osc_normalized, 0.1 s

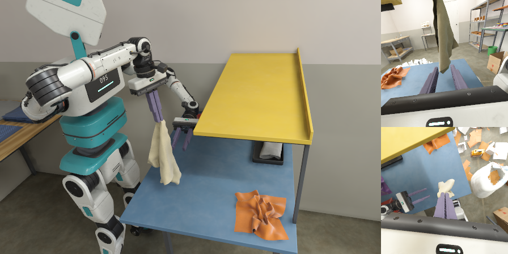R 419 -75 365, 10 1 -100, -40 -91 -5, 2. L 414 60 138, 10 -97 -24, -99 -10 1, 40. Base. Camera 887 -815 841, -36 77 -52, 92 37 -9

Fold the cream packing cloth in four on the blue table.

[0.003, 0.003, -0.001, 0.016, 0.013, -0.079, 1.00, 0.000, 0.000, 0.000, 0.000, 0.000, 0.000, 0.37, 0.000, 0.000, 0.000]
